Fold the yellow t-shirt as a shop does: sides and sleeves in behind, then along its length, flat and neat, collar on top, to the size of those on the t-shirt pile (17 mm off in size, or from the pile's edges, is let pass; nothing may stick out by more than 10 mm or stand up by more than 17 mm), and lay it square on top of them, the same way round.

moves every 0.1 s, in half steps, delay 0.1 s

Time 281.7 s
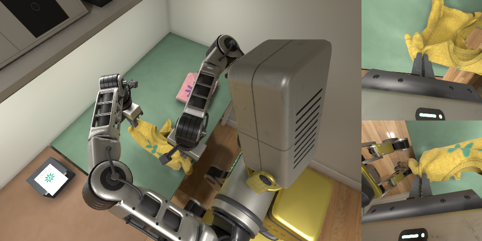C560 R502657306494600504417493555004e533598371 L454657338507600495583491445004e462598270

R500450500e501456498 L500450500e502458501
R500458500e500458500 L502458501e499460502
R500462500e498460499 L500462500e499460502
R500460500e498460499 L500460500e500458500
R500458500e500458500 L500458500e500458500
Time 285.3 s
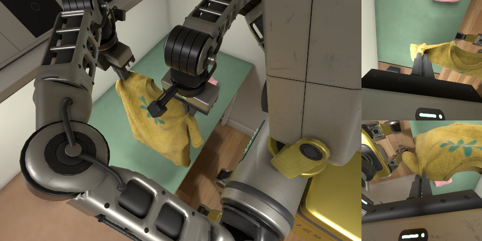C560 R507603316506599516416496554004e540556370 L458603348503598517584507446004e465558268

R514484526508500493500e530468496 L514482528513500501500
R515486529508500493500e530470496 L514488531512498499500
R517488530508500493500e532474497 L516490532512498499500
R516490532507500494500e528482502 L516492532513498500500
R518492532509500495500e526484501 L518490532513498500500
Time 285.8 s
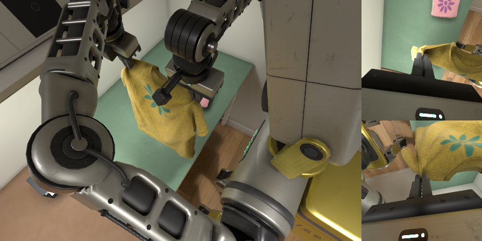C560 R511599324512597523416498554004e548547368 L462599356503596528584512448004e467557270

R520492533510500493500e529480498 L519490535512498499500
R521492536508500493500e535478496 L519492535512500499500
R521492536508502493500e534478498 L519494535512500499500
R521494536508502493500e530486503 L520494538512498499500
R521494536508500493500e530488503 L522494539510498498500
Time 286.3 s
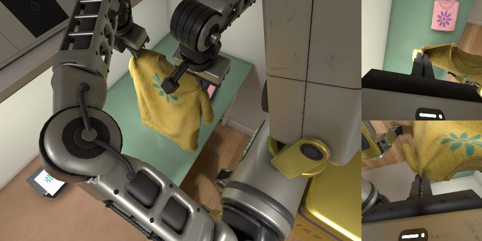C560 R517597333518594530416498555004e557542368 L467597366504592538585517450004e469557273

R522494539507500494500e533486500 L522496539510498498500
R520494538507500494500e529490504 L520496538510498498500
R521496536507500494500 L521496536510498498500
R521498536509500495500 L519496535510500498500
R521498536507500494500 L519498535508500497500
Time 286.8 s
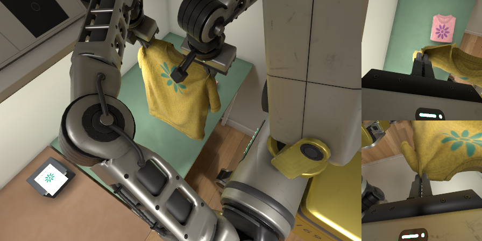C560 R522596343523590536416499555004e564540370 L473596376505588546586519453004e472558279

R520498533507500494500e523496504 L519498535508498497500
R518498532507500494500e528488495 L520500533508498497500
R518498528506500496500e525492498 L517498530508500497500
R515500525504500495500e517500506 L515498525505500498500
R509500515 L509500515503500499500
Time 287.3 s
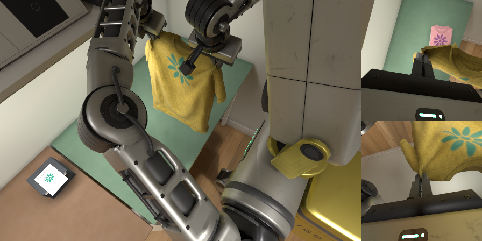C560 R528595353527587542416500555004e571539372 L479595385508585552587519455004e476561285

R502500505
hold
hold
hold
hold
